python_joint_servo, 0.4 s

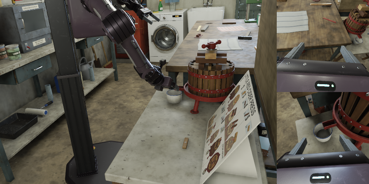R joints 33 75 -95 113 11 -4 -129, 389 -188 114, 55 55 -63, 71 -71 0, 99. L joints 3 123 -42 116 15 26 -89, 483 371 378, 63 -53 -57, -64 -77 0, 110. Torso joints 780. Base. Camera 26 -1342 624, 16 90 -40, 98 -21 -7
right.servo_j([0.584, 1.309, -1.655, 1.979, 0.193, -0.077, -2.251])
right.gripper.move(0.099)
left.servo_j([0.052, 2.144, -0.727, 2.021, 0.259, 0.450, -1.557])
left.gripper.move(0.110)
torso.move(0.780)
base.move(0.000, 0.000, 0.000)

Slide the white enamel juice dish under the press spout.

finish()
